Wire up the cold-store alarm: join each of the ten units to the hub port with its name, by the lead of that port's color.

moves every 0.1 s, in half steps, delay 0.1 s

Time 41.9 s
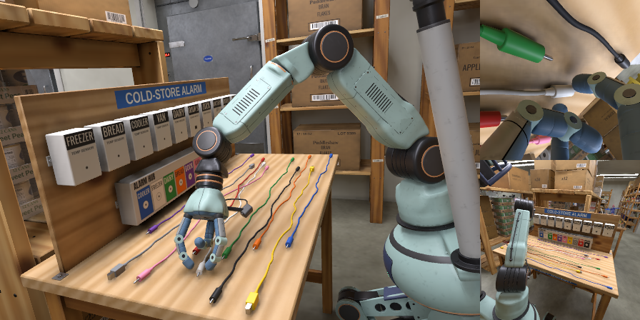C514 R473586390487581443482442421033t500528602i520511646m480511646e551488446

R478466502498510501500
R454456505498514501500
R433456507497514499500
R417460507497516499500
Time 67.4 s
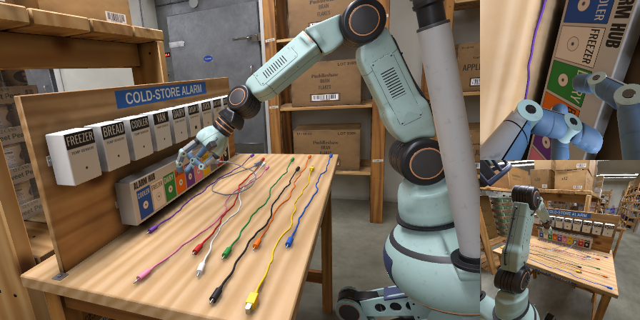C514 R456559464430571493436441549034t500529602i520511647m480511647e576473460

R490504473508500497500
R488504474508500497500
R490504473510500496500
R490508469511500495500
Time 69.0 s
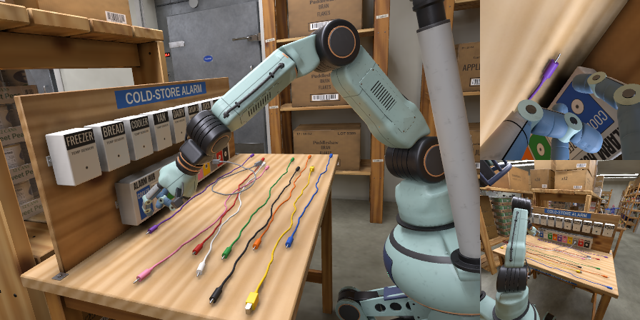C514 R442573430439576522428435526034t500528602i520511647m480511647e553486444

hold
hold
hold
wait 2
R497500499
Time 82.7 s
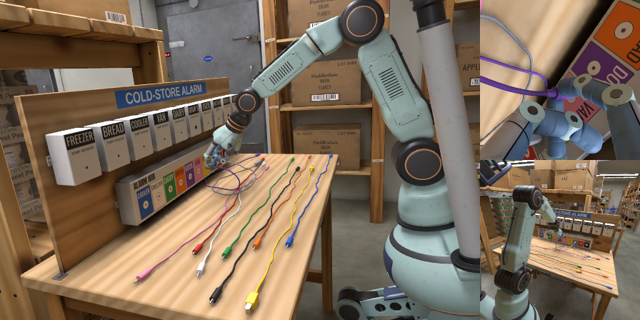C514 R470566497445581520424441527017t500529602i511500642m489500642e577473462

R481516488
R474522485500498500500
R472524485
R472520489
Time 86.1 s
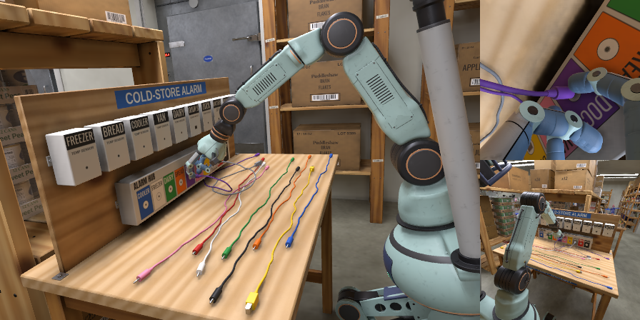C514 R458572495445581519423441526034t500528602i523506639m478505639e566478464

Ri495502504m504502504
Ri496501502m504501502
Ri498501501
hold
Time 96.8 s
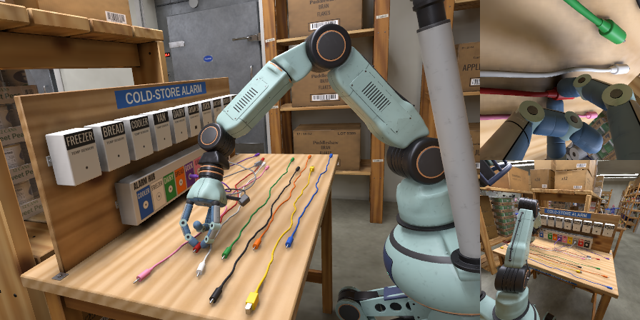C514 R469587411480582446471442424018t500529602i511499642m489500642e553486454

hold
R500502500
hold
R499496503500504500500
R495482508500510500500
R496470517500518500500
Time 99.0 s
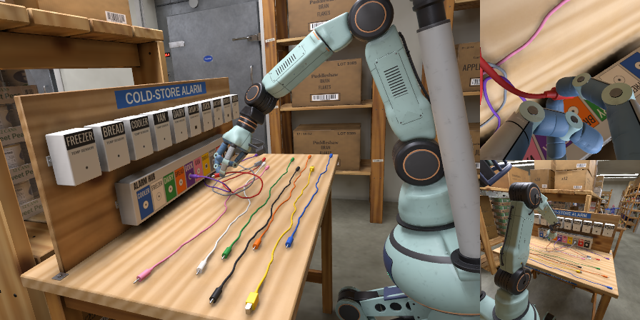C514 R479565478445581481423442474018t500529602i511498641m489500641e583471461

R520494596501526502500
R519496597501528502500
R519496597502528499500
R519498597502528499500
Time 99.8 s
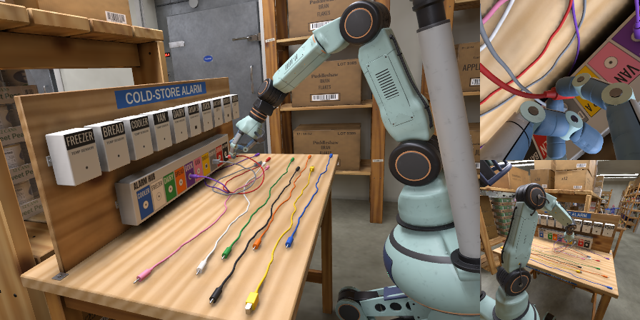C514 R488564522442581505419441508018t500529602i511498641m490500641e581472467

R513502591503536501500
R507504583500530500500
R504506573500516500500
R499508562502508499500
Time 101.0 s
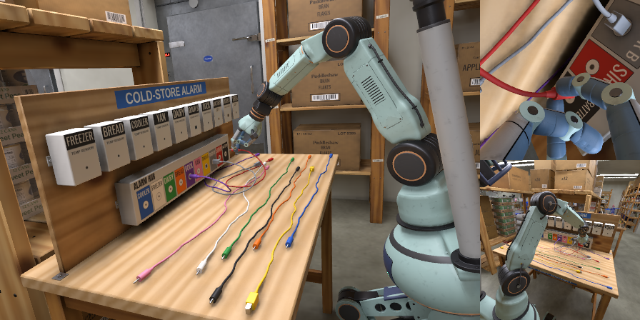C514 R490566553445581521425441529018t500529602i511498641m490500641e574478479

R473522484499504498500
R473522484499506498500
R473518487
R475512494500504500500
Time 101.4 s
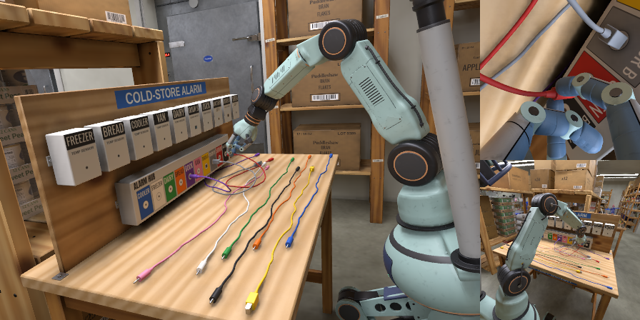C514 R485570550446581522425442532018t500529602i511498641m490500641e571480479

R481506500
R488502503
R489500505
R488500503
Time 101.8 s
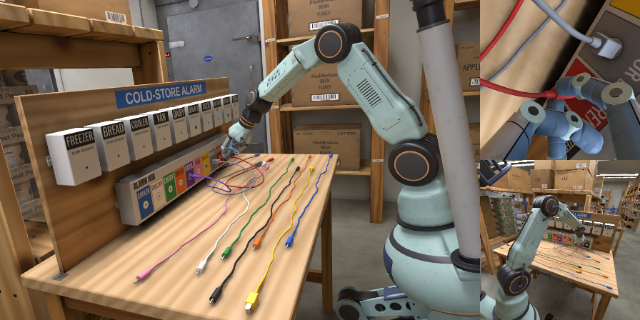C514 R480572550447581523426442533018t500529602i511498641m490500641e569481480

R488500503
R490500504
hold
R496500500
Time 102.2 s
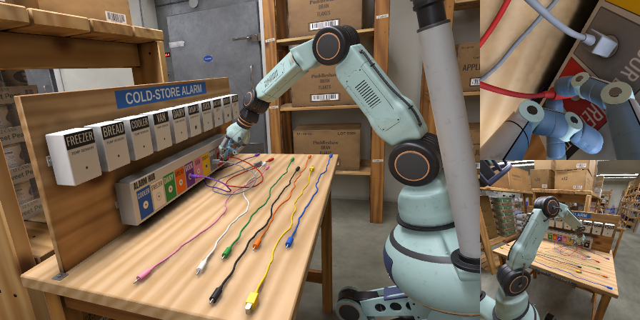C514 R478572551447581523426442533018t500529602i511496640m490499641e567483481

hold
hold
hold
R494500502
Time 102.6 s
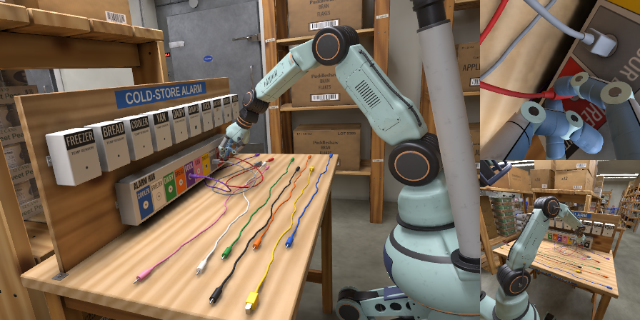C514 R478572551447581523426442533018t500529602i511496640m489499641e567483481

R489500502
R489500502
R489500502
hold
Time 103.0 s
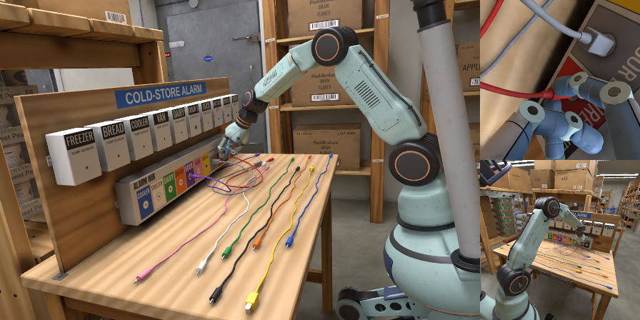C514 R477572551447582523426442533019t500529602i511494640m489497640e567483482

R494502502
R498502501
R502500499
R502500499
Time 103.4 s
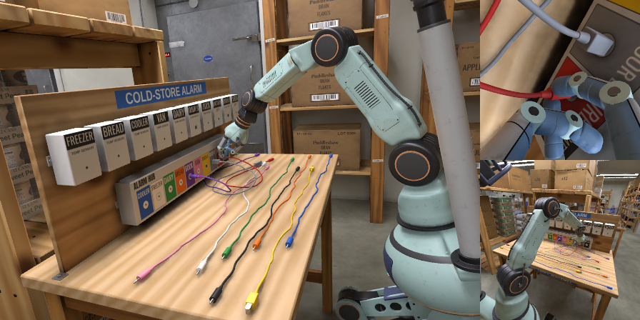C514 R477572551447581523426442533019t500529602i511494639m489497640e566483482

hold
hold
Ri513507501m490506499
Ri511507498m489506498
Ri512506498m488506498
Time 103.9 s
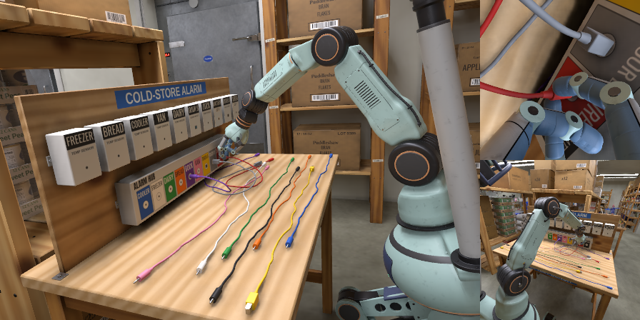C514 R477572551447581523426442533019t500529602i511495639m489498640e567483482

Ri515510502m485509502
Ri505509506m495508505
Ri498507506m502506506
Ri494504505m506503505
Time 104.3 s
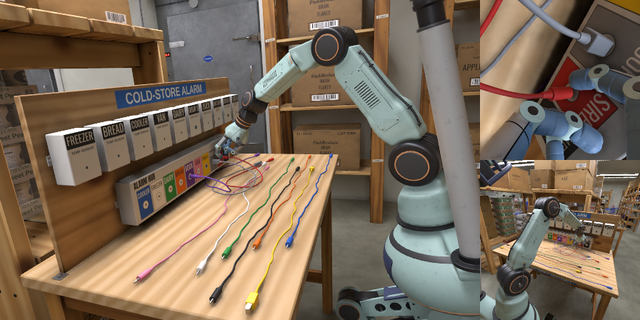C514 R477572551447581523426442533039t500529602i526506641m474507640e567483482

Ri495502503m505501503
Rm503501502
hold
Ri498502502
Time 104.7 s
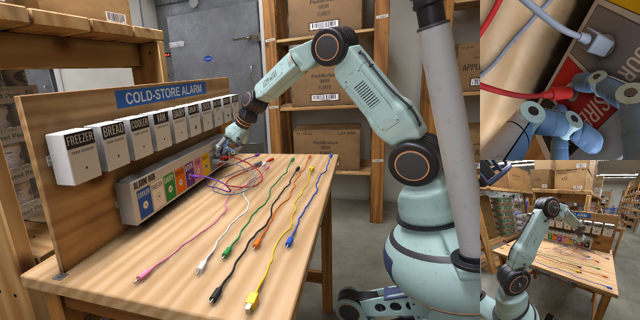C514 R477572551447581523426442533034t500529602i521510646m480511646e567483482

Ri497503502
R503502498t500499500i495503501
R522504493500494500500i496503500
R536506489500486500500t500499499i499503499
R527504490t500500499i502499499
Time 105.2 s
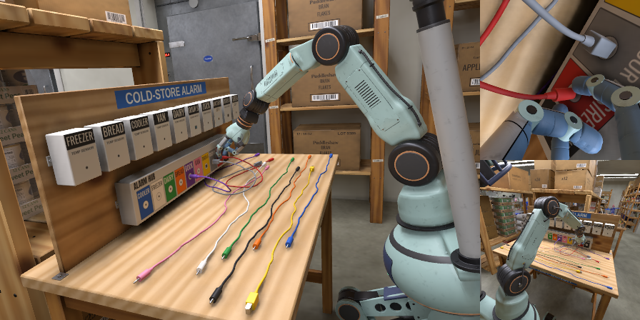C514 R479572550446581522425442532032t500528602i517513647m480512646e568482481

R510502496t500501500i503498499
Rt500501501i503498500
R500502500500500500500
hold
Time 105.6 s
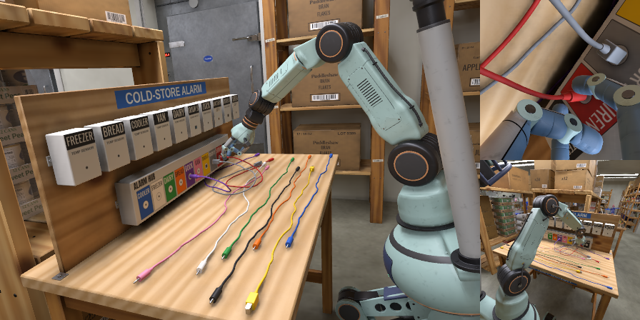C514 R482573549445581520424442528033t500529602i519512646m480512646e570481481

hold
Ri498498501m502498501
Ri494497498m506497498
hold
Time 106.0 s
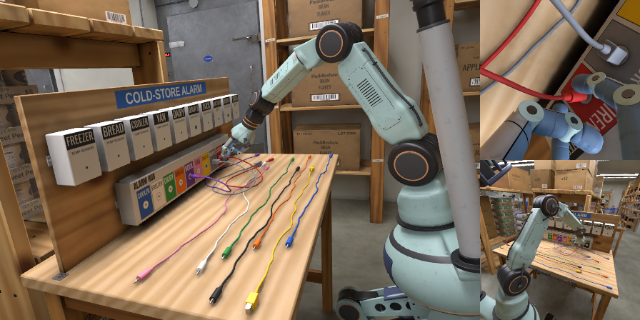C514 R482573549445581520424442528033t500529602i519511647m481511647e570481481

Ri494497497m506497497
Ri494497497m505497497
Ri495497497m505497497
Ri495497497m505497497
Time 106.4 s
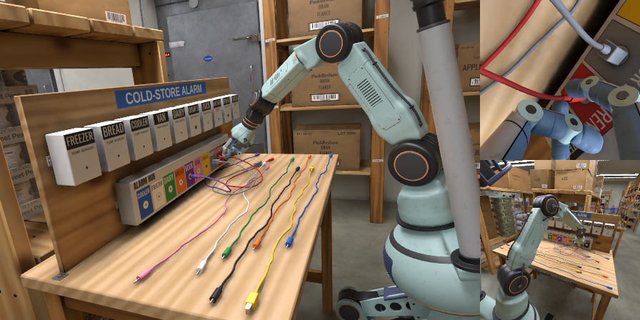C514 R482573549445581520424442528022t500529602i512507644m488507643e570481481

Ri495497497m505497497
Ri495497497m505497497
Rt500499499i495497497m505497497
Rt500498501
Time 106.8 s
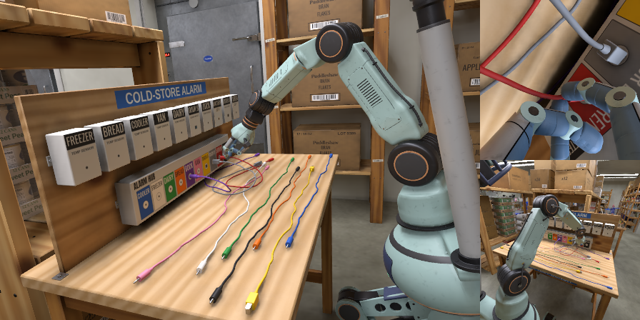C514 R482573549445581520424442528017t500529602i509505642m490505642e570481481

hold
R500500500t500499499
R490500504
R481498507t500500497
R473498510t500500497i496501498m504500498
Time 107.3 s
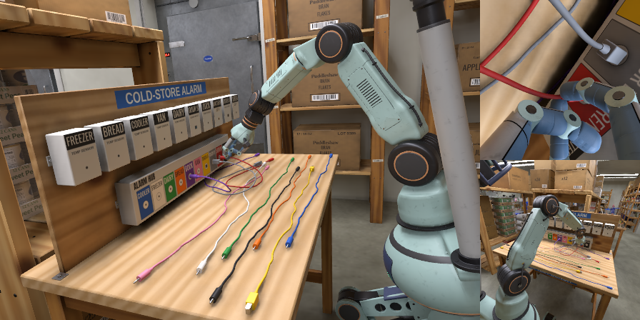C514 R482573549445581520424442528015t500527601i509503641m491503641e569481481

R470496512t500500499i497504500m503504500
R465494512i499507502m500506502
R464496514
R468500513
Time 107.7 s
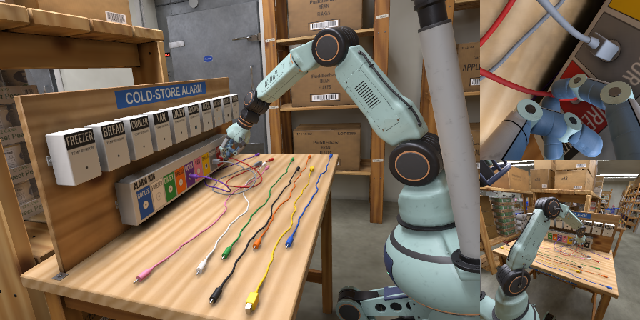C514 R478572551446582520423442529017t500527599i509493637m490493637e567484483

R478504509t500500498
R493506504
R506506498
R516506495i499508503m500507503
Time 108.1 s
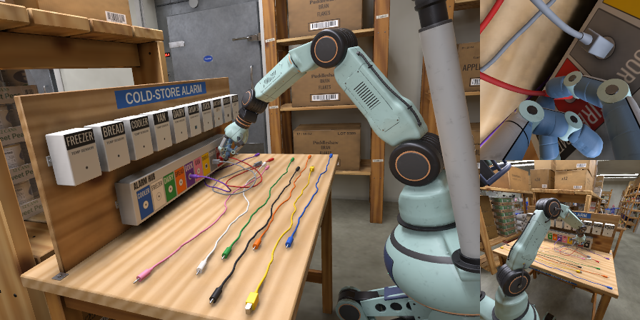C514 R477572551446582520423442529020t500527598i509490636m490490635e566484483

R518506495m501504502
R512504497i498500499m502499499
hold
hold
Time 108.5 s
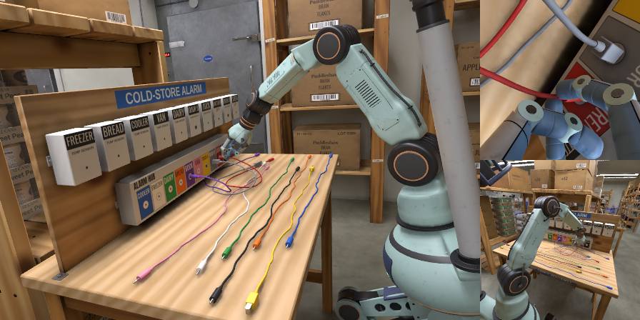C514 R480573550445581520424442528015t500527598i509499639m490498639e568482482

hold
hold
Ri504502501m496502501
Rt500499499i504502500m496502500
hold
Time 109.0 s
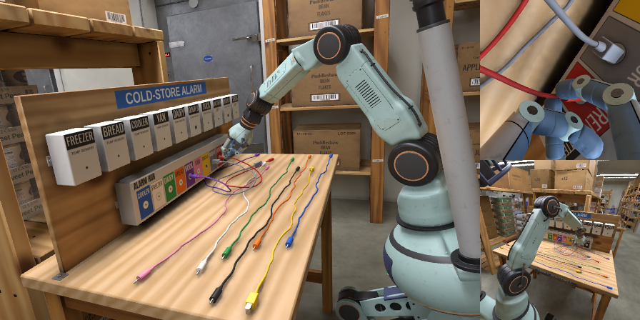C514 R480573550445581520424442528015t500527598i510499639m490498639e568482482

Ri503504500m497504501
Rt500500501i506507504m495508504
Rt500501501i505508504m495509504
Rt500501501i503506503m497507503
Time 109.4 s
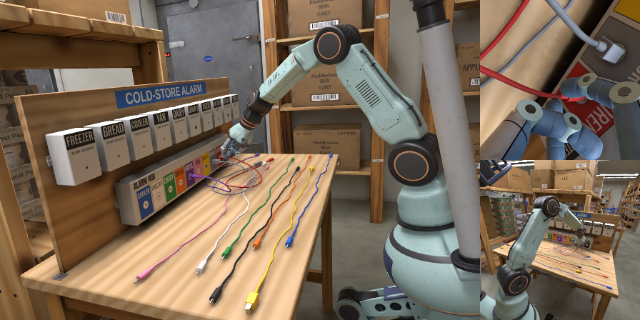C514 R480573550445581520424442528021t500526597i514503640m486502640e568482482

Rt500501501i502504502m499504502
Rt500501502i501503502m500502502
Rt500501503m500502502
Rt500501503i501501502m499501502
Rt500501503i501501502m498502502
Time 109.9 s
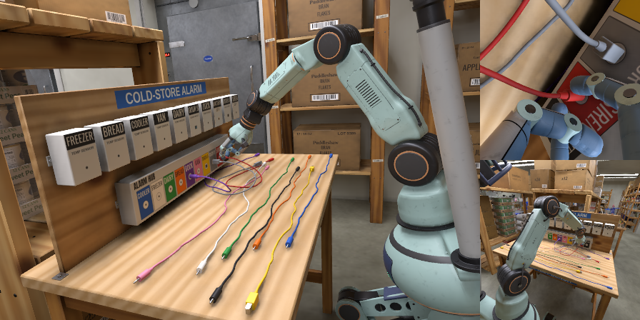C514 R480573550445581520424442528031t500528601i518511645m482510645e568482482

R502496499i501501502
R510480496t500500501
R517460494
R524444492500506500500
R525436491500516500500
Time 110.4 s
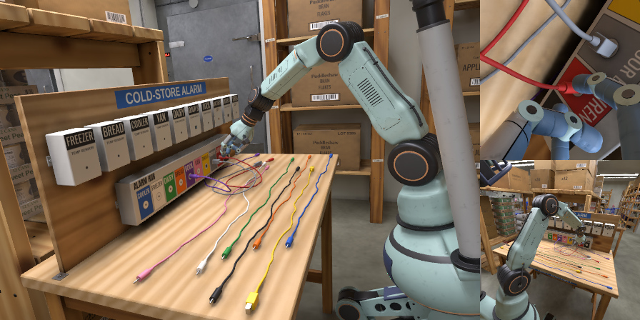C514 R482568549445581520424442528033t500528603i520511647m481511646e571480480

R528440492500526500500
R532448491500532500500
R540460492500534500500
R543468494500534500500
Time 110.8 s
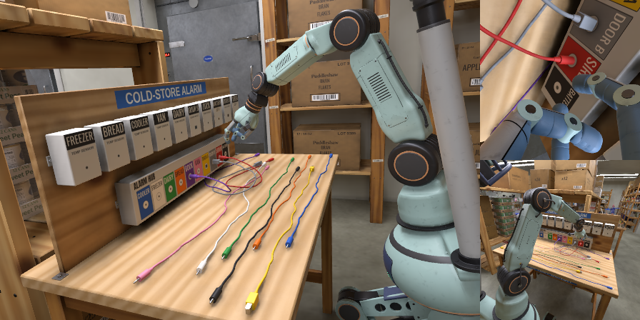C514 R489556547449581529430441541033t500528603i520512647m481511646e578474471

R548476493499534498500
R551486494499534498500
R552494493502536499500
R553502495500536500500
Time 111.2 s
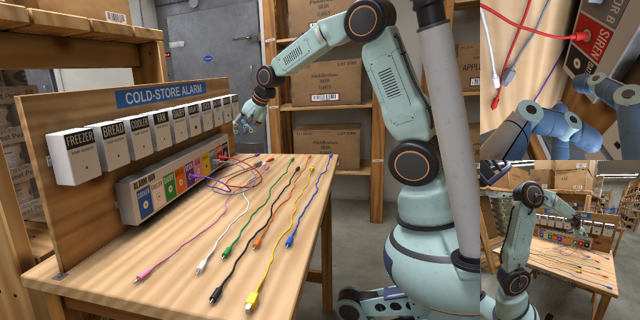C514 R500550546458581541443442558033t500528603i519512647m481511646e585470464

R553508497499536498500
R553514497499536498500
R548520498500536500500
R542524499500536500500
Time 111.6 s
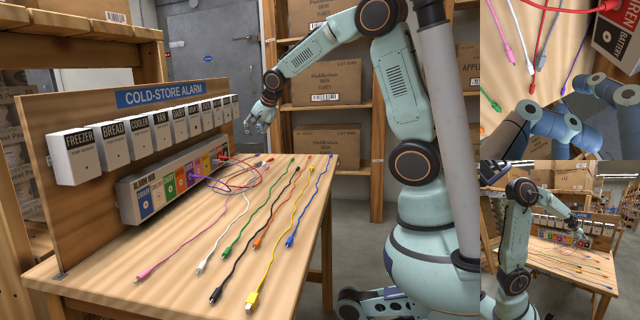C514 R512552546471581551460442571033t500528603i519512647m481511646e589469460

R537530503499536498500
R533534503499536498500
R525536506500536500500
R514536508502538499500
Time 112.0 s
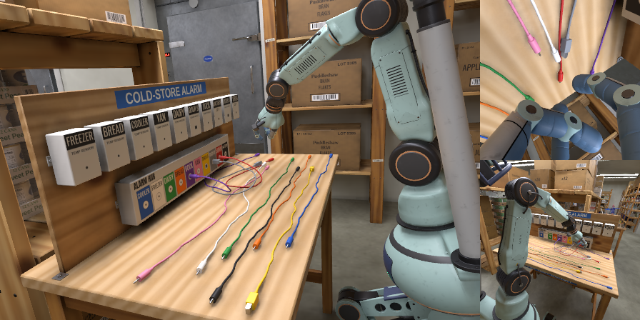C514 R521558546486581556480442579033t500528603i519512647m481511646e589469460

R502540511502538499500
R493540511500536500500
R483536511500532500500
R479530511500526500500
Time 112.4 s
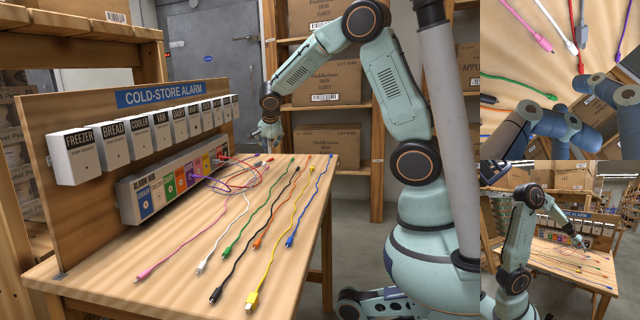C514 R522566548502581558502442581033t500528603i519512647m481511646e581472466

R479524508500520500500
R483516506500514500500
R490508504500508500500
hold
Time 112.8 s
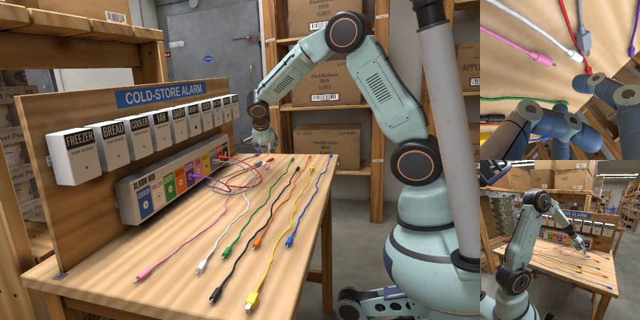C514 R518572550511581557515442580033t500528603i519512647m481511646e572477471

R500500500
hold
R500502500
R500516500503506501500
R500532500504512500500
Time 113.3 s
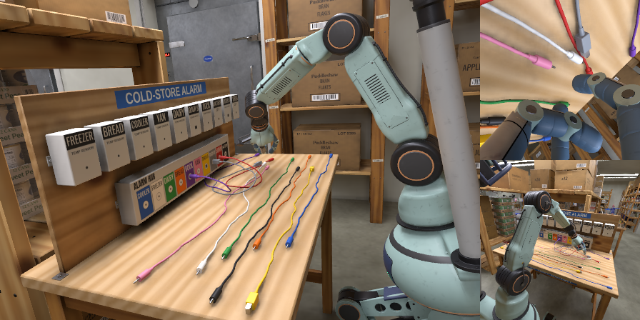C514 R518572550512581557516442580033t500528603i519512647m481511646e572477472

R499544498506516498500
R500550500506518498500
R500550500504514500500
R500544500502506499500
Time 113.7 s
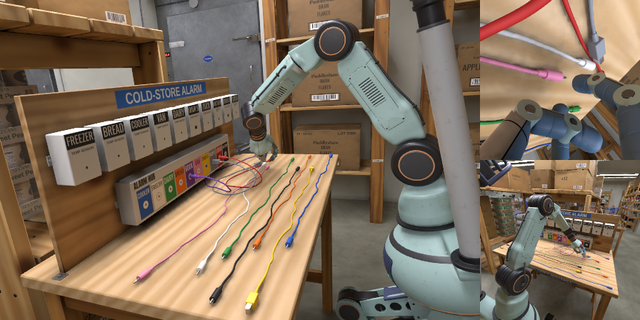C514 R518581550519579558525438575033t500528603i519512647m481511646e565481475

R502530499
R502520499500500500500
R500510500
Ri501499500
